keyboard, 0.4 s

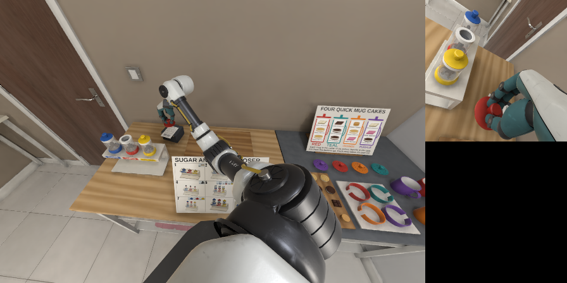R -223 457 569, 0 100 0, -94 0 35, 9, tips 15 33 124, 23 57 125, 6 57 125, -10 43 56, -22 42 51. Base. Head -49 47. Camera 757, 0 73 68, 100 0 0

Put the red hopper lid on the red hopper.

> a88 r15 s35 e5 x9
